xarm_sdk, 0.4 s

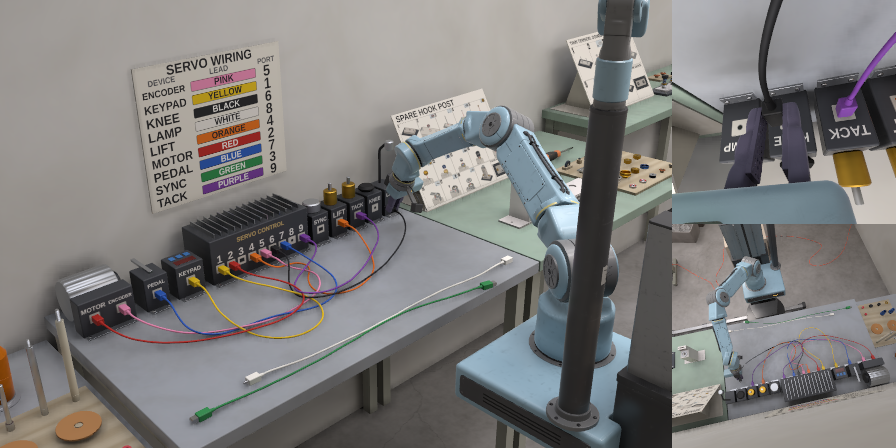R 767 -201 867, 43 -1 -90, 0 100 -1, 16. Base. Camera -606 1180 1705, 69 -59 -41, -66 -75 -3
arm.set_servo_cartesian([767.4, -200.7, 866.8, -179.7, 25.3, 180.0])
arm.set_gripper_position(184)
base.move(0.0, 0.0, 0.0)

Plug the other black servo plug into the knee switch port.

arm.set_servo_cartesian([787.5, -199.0, 852.1, -179.7, 25.3, 180.0])
arm.set_gripper_position(0)
base.move(0.0, 0.1, 0.0)
